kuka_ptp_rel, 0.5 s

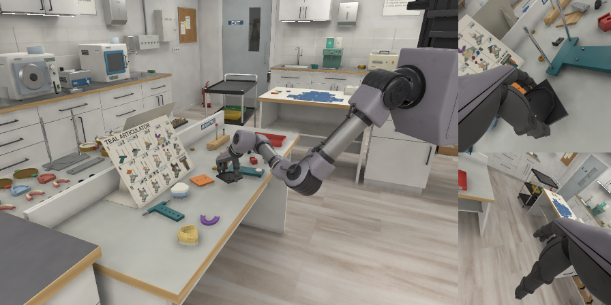R joints 51 53 89 53 -104 -1, 535 -572 419, 0 0 -100, 100 0 0, 96, tips 15 -12 123, 26 105 124, 5 106 125, -16 106 122, -40 102 103. L joints 5 37 93 22 -63 24, 508 519 59, 0 0 -100, -94 -34 0, 81, tips 14 -1 124, 25 -96 125, 5 -97 125, -12 -41 57, -27 -38 53. Torso joints 733. Base. Camera -628 944 650, 87 -33 -37, -35 -94 0

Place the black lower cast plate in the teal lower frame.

R: PTP_REL {A1 0.16, A2 -0.07, A3 -0.12, A4 -0.11, A5 -0.07, A6 -0.12}
L: PTP_REL {A1 5.32, A2 8.99, A3 10.57, A4 11.66, A5 -12.09, A6 -0.71}
L: GRIP(66.0)
L: SET_thumb({thumb_x 1.0, thumb_y 0.0, thumb_z 0.0})
L: SET_ring({ring_x -0.1, ring_y -1.2, ring_z -1.1})
L: SET_little({little_x -0.2, little_y -0.8, little_z -1.1})
